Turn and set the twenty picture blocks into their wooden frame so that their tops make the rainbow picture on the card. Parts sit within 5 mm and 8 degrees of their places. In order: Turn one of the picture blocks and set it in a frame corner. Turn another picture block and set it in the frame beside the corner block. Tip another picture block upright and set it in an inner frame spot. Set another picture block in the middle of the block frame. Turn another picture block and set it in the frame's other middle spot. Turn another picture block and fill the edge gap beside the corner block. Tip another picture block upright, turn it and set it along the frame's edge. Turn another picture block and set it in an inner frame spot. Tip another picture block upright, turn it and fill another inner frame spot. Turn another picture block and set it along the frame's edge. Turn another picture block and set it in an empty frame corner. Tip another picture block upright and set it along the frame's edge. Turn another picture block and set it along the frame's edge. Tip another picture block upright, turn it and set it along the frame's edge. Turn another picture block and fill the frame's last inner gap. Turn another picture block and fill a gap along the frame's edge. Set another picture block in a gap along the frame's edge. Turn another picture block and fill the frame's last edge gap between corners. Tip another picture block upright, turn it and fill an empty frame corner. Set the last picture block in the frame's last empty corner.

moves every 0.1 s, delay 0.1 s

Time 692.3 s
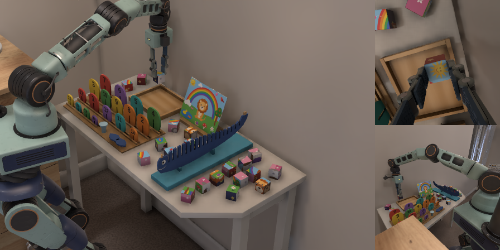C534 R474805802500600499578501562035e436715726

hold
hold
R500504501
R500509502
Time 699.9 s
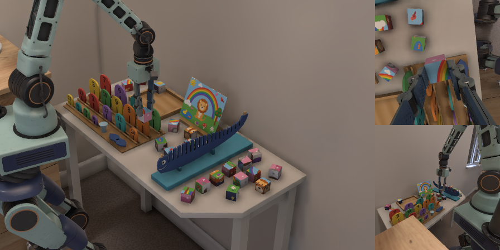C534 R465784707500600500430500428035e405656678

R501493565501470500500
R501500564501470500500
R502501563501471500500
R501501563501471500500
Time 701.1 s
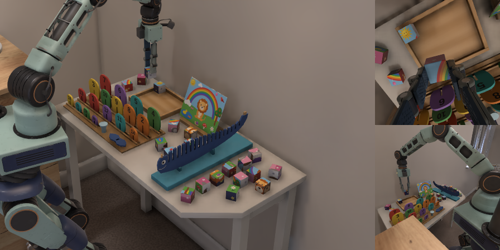C534 R466791787499600499551499414035e424688719

R501529518502492499500
R500511507502497499500
hold
hold
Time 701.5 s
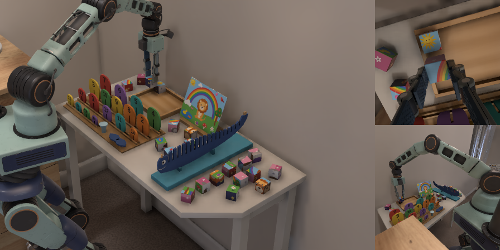C534 R466806797500600500564500423035e427702727

R501500499
hold
hold
hold
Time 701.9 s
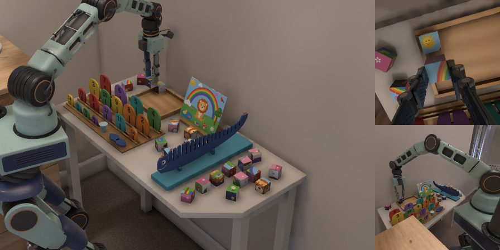C534 R466806797500600500563500423035e427702727

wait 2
R502502500
R502506501500499500500
R502513501
R501518501
R501519502
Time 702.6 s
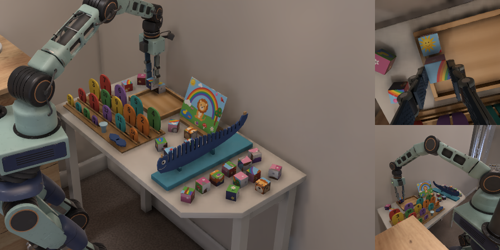C534 R467809798500600500564500423035e428704727

R500517503
R499513502
R500507501
hold
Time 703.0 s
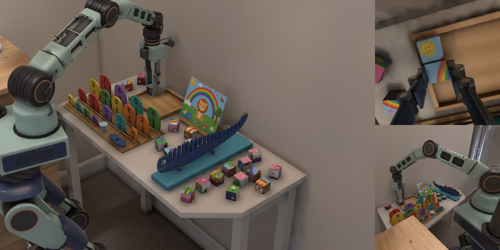C534 R467816798500600500564500423035e429709729

hold
R500500500500500500510
R500500500500500500509
hold
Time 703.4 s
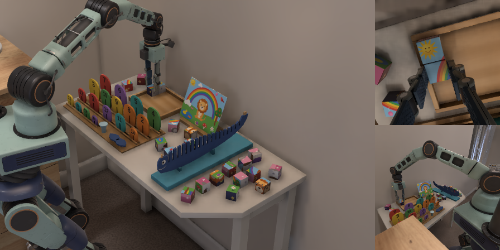C534 R467817798500600500564500423035e429709729

hold
R500498500
R500490499
R501477497
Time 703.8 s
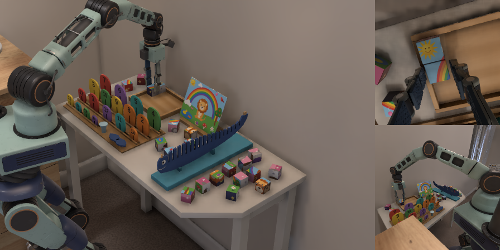C534 R467817798500600500564500423044e429709729

R508458487501501499500
R516444476502502498500
R524439461504502497500
R530445451505502496500
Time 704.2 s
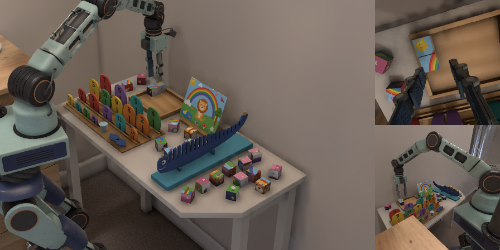C534 R471800793502600502563500422044e428696722

R534463445505503497500
R535483444504503498500
R535497445504502498500
R534500445505502497500
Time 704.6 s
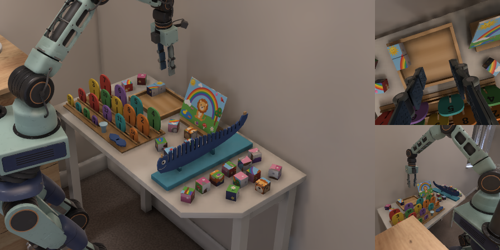C534 R485784770507599509560503420044e428677703

R534500445505503496500
R535500445505503496500
R535500445504503495500e508492465
R534501445504503494500
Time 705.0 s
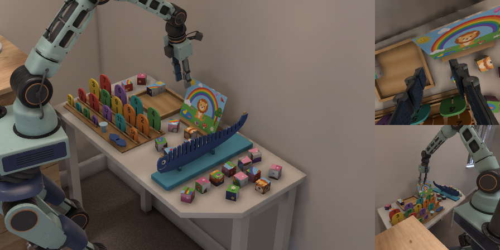C534 R500784746513598517557507418044e431671688

R533501447504503493500
R534501446504503492500
R534500445504504491500
R533500446503504490500
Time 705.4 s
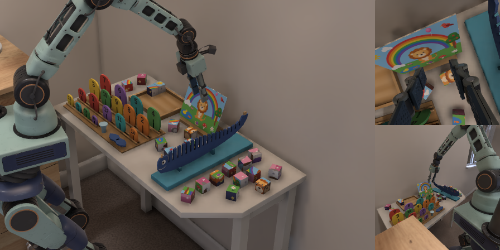C534 R515784722524595522554506416044e434668673

R533501446503504489500
R533501446503504489500
R533501446503504490500
R533504446503504490500
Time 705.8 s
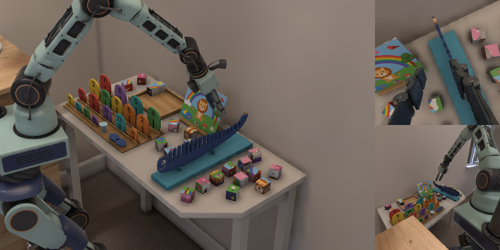C534 R529784699539588525550502413044e435669659

R532515450503504491500
R528530456503503493500
R519549470502502495500
R510560484501501497500
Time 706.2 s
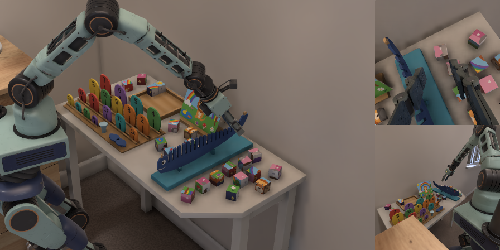C534 R542791677551582527546500411044e442677641

R503550496
R500531499500501499500
R499513500
R499505501500500500500
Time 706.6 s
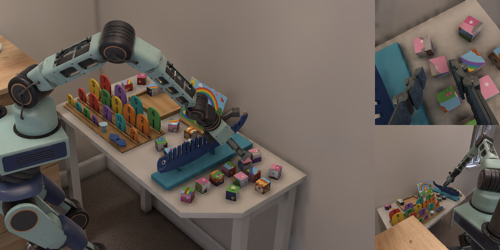C534 R545811672554580527544500410044e451690634

hold
hold
hold
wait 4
R499507500
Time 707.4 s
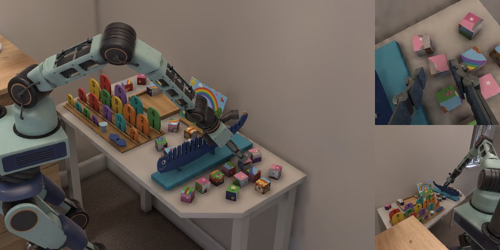C534 R545812673554580527544500410044e452691633

R499514499500501500500
R500517498
R500516499
R500511500
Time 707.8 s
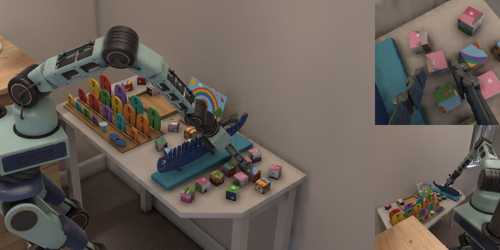C534 R545817672554580526544500410044e454694633

R499507500
hold
hold
R500500500500500500481
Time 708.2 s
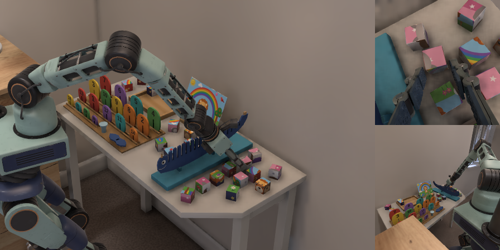C534 R544820672554580526544500410044e455697632

hold
hold
hold
hold
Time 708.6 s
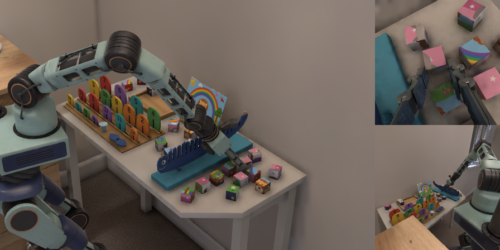C534 R544820672554580526544500410035e455697632

hold
R500491501
R500479501
R497461501499500502500
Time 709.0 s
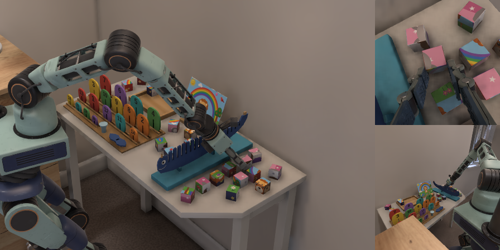C534 R544818672554580526544500410035e455696632

R492447502498500505500
R480439507495500511500
R468438512493499518500
R458440516492499525500
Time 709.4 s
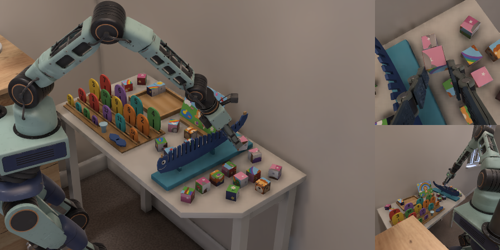C534 R538795674545586523544501410035e445679642

R453447516491499529500
R451465516491499531500
R450484517491500531500
R450496518489500531500
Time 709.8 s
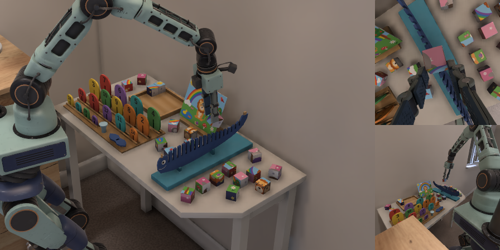C534 R518776681506599512543508410035e436669659

R449500518487500530500
R450502518485500528500
R449506518483499528500
R449521518482498527500
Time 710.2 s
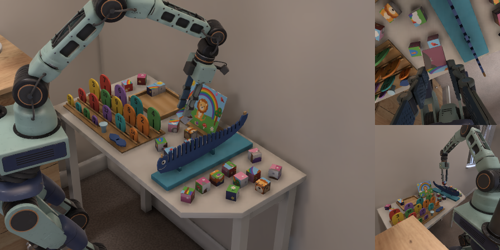C534 R497776689465593493539507408035e443676669

R450539519483498527500
R453556517485498525500
R459562514488498522500
R472548509493499515500
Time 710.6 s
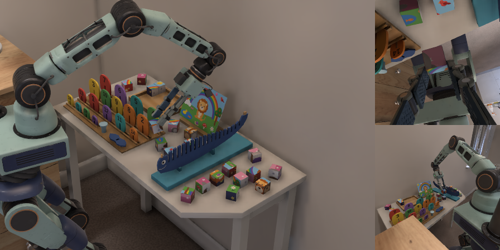C534 R476795697434569471540500409035e454694684

R485528505497500507500
R495512501
R499504500500501500500
hold
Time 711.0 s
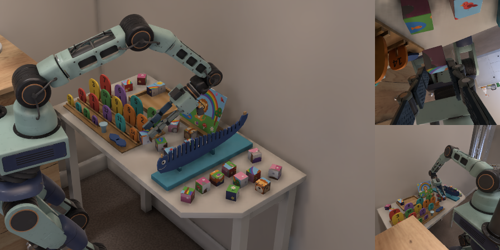C534 R470806699427560468541500409035e460709690

R500499500500500500500
R500500500
R500506499
R500512498499500500500
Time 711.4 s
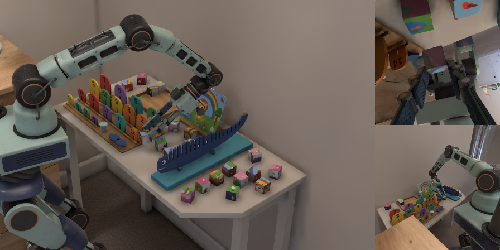C534 R470806699427560468540500409035e460709689

R500517499
R500520500
R500521500
R500520500
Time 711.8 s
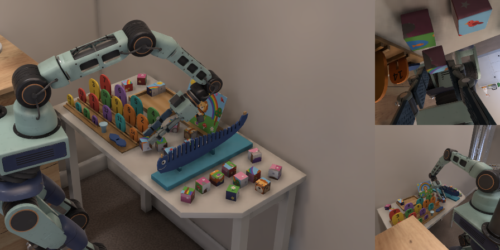C534 R470813698427560467540499409035e461714690

R500514500
R500507500
R500502500
hold
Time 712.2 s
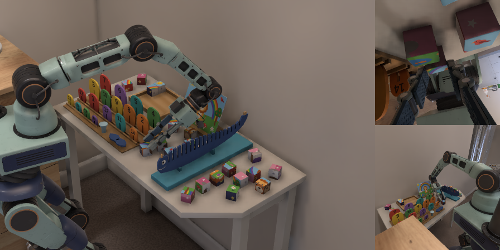C534 R470819698427560467540499409035e462719691

hold
R500500500500500500510
R500500500500500500509
hold
hold
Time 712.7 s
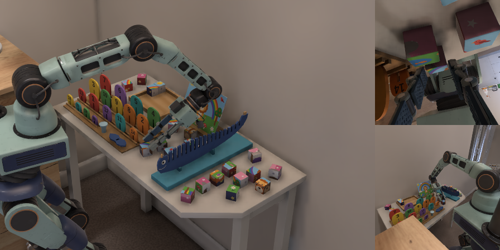C534 R470819698427560467540499409044e462719691

R500499500501501499500
R500498499501504498500
R499494498502511494500
R499491497503520489500e495459470
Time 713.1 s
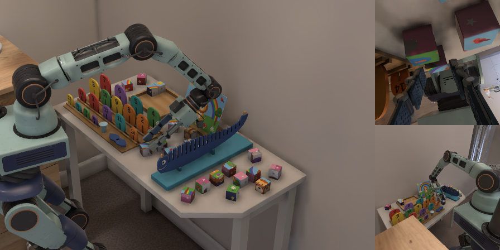C534 R470818698427561470538499408044e462717690

R498488496503527484500
R497488496502532481500
R496490497500534479500
R496493496497535479500
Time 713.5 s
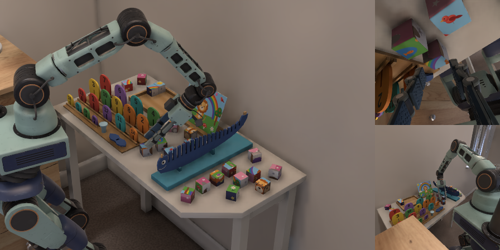C534 R469814697437577498501499400044e457696677

R495497497495534481500
R495499499492534481500
R495499499489534482500
R495499501487534484500
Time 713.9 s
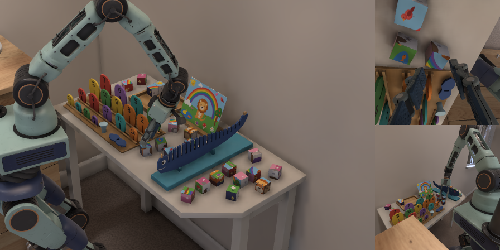C534 R467812695468593518451499413044e441674671

R496499501486533486500
R497500502486530489500
R498500502488523492500
R499500501492514496500
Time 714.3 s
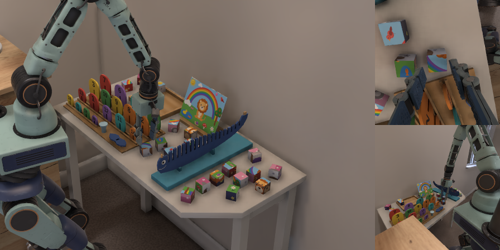C534 R465811696496600507415500447044e426665681

R500500500496507498500
hold
hold
R500500500
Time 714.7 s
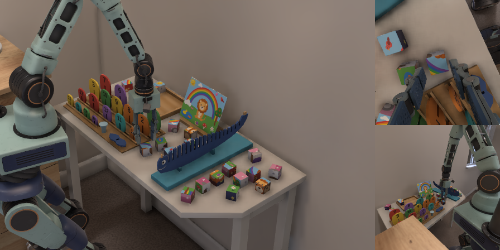C534 R465811696501600500409501460044e422665688

hold
R500503500
R500509499500499501500
R500513499
R500514500
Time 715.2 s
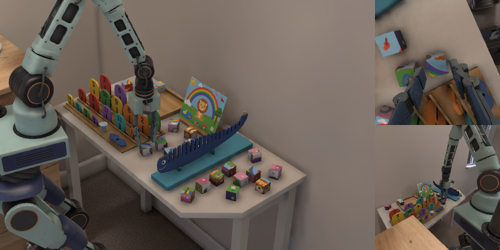C534 R465814696500600500409500459044e423666688

R500511500
R500508500
R500504500
hold
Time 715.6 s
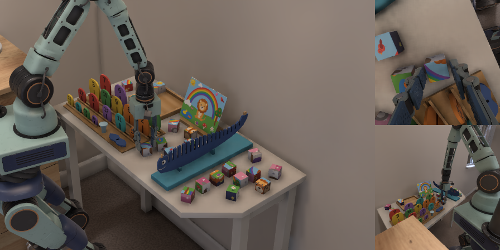C534 R465818696500600500409500459044e427669689

hold
R500500500500500500481
hold
hold
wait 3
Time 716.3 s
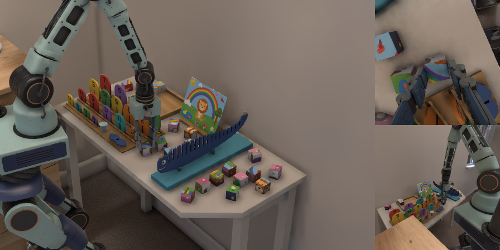C534 R465818696500600500409500459035e428669689

hold
hold
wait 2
R500491500
R500479500
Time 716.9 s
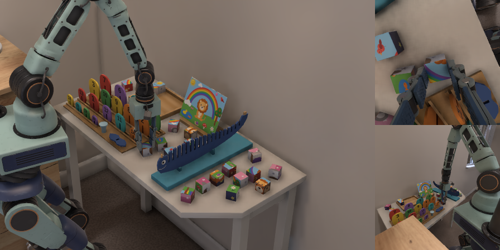C534 R465818696500600500409500459035e428669689

R500462500
R501449502
R501442510499499500500
R502445521499498500500
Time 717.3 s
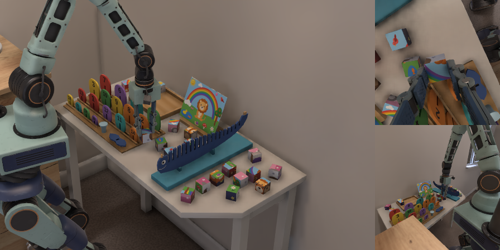C534 R465800697500600501409501459035e416661685

R503462537499497500500
R505481550500496501500
R505494558500495501500
R505499560500495500500
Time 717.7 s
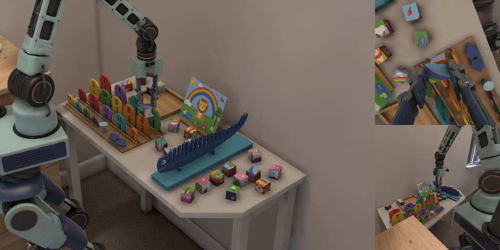C534 R467786714500600500411500454035e407658685

R504500560501495500500
R504500560501496500500
R505501559501496500500
R505501560501495500500
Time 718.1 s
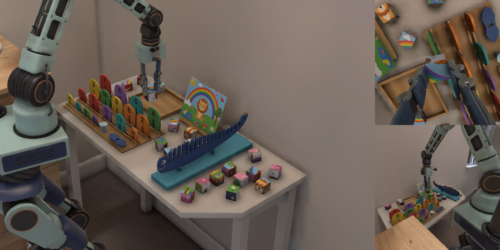C534 R469786740499600499415499448035e410664697

R505501560501495500500
R505501559501495499500
R504506559501495499500
R504515559501495500500
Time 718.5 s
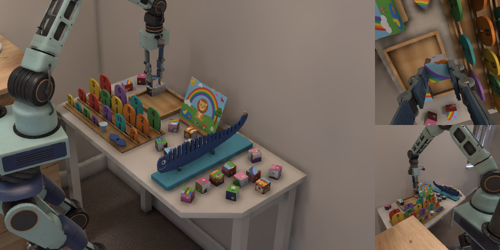C534 R471786766499600499419499442035e414674711

R505533554501496500500
R504547546501497499500
R502543531501498499500
R502527515
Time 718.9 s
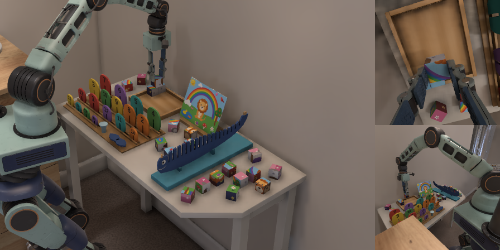C534 R472802788499600498422498437035e420694726

R502511505
R501503501
hold
R500500499500499500500
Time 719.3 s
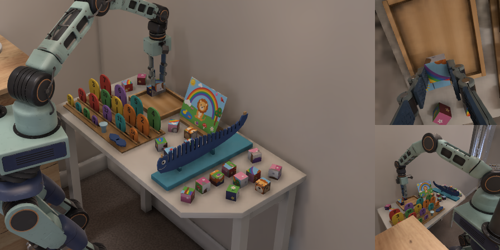C534 R472806791500600500422499437035e421700729

hold
hold
R502501501
R503504502501499500500
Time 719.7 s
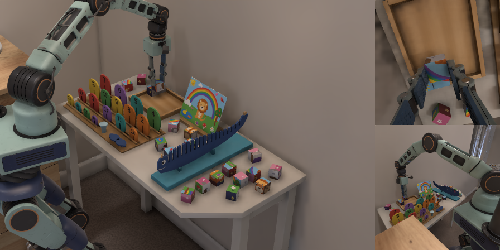C534 R473806790500600500423499436035e421700729

R502511502
R500518501
R499520501
R499518501
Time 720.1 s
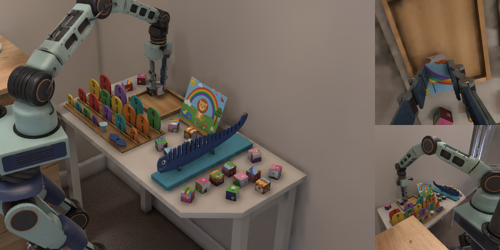C534 R473812791500600500424500436035e423703730

R499512501
R500506501
hold
hold
